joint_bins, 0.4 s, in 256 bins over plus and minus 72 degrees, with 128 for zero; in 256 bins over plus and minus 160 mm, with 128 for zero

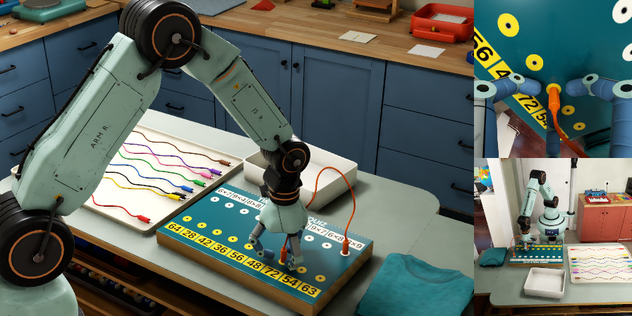R joints 26 29 110 7 33 32, 402 -203 848, 0 0 -100, 45 -89 0, 34, tips 0 -25 133, 22 13 132, -22 13 132. Torso joints 249. Base. Camera -496 -724 1669, 71 50 -49, 57 -82 -2

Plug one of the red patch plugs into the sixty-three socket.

129 119 127 126 138 129 61 128 128 128 128 128 128 128 128 128 128 128 128 128
